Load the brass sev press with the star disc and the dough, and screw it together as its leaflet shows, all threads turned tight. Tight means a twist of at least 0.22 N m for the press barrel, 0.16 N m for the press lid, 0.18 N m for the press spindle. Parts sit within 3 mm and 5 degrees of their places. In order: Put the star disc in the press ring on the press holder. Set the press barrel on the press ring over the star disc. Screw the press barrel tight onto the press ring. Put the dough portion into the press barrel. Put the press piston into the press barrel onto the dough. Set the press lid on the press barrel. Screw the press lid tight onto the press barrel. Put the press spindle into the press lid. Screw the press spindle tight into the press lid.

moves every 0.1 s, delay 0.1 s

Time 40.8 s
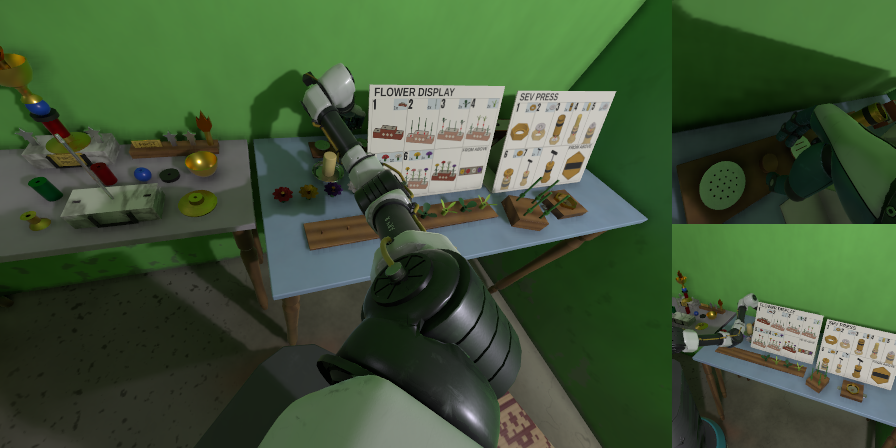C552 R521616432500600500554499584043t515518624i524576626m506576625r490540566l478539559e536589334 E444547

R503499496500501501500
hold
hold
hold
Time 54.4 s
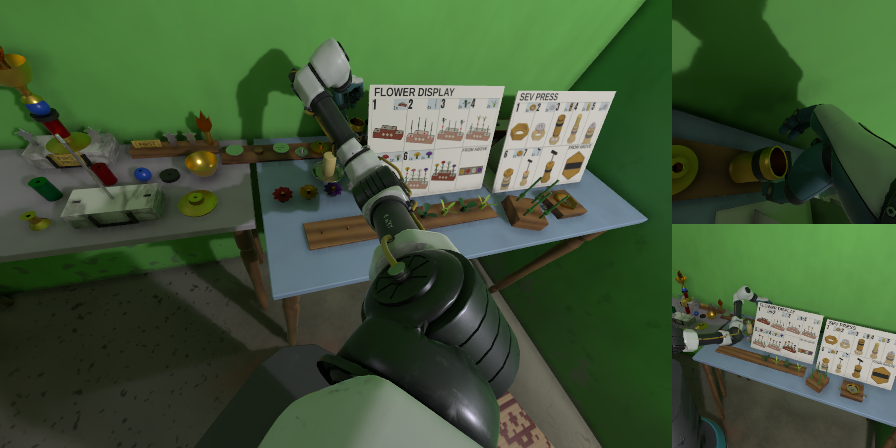C552 R523596431538592507512487598066t515506624i524587625m506587625r490540566l479539560e534587335 E444547

R519499502490486489500
R512500499495492494500
R507500497498497497500
R504499496499499499500
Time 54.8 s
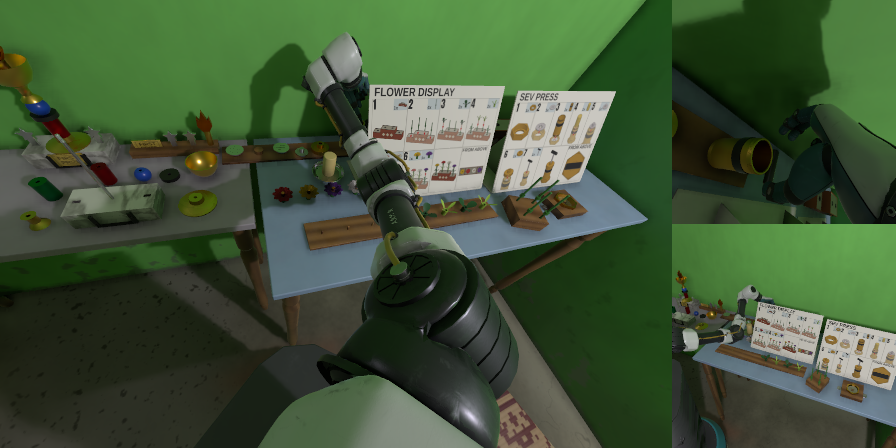C552 R530596433549587504494499600066t515506624i524587625m506587625r490540566l479539560e536584336 E444547

hold
hold
hold
R503510497
R503520497
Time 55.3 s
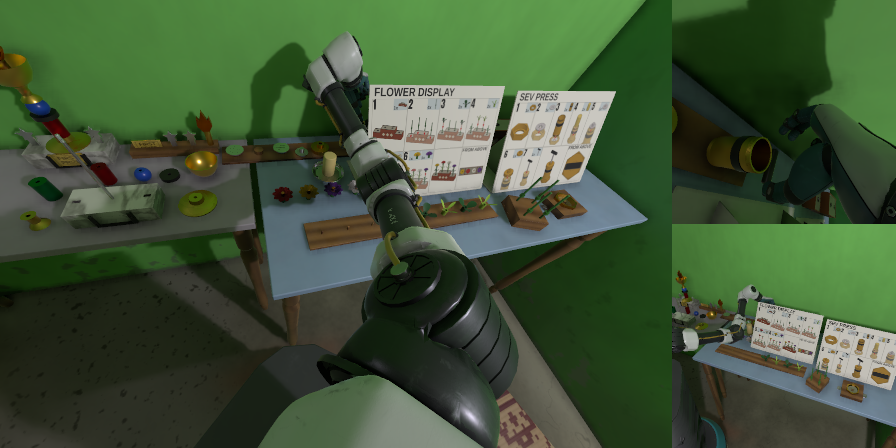C552 R530596433550587503493500600066t515506624i524587625m506587625r490540566l479539560e536583336 E444547

R502526497
R502525496
R502521496
R502515496
